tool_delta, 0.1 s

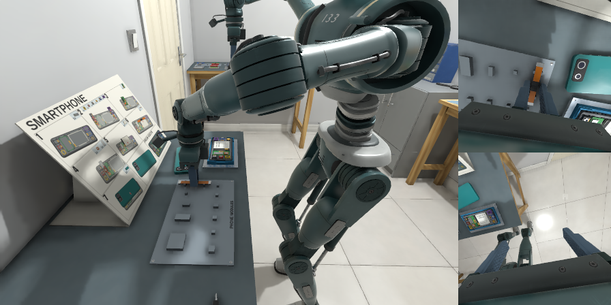R 19 149 1005, 0 100 0, 3 0 100, 110. L -99 404 537, 0 100 0, 2 0 100, 20. Base. Camera 1280, 0 50 86, 100 0 0

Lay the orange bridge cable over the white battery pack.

L500500500500500499489
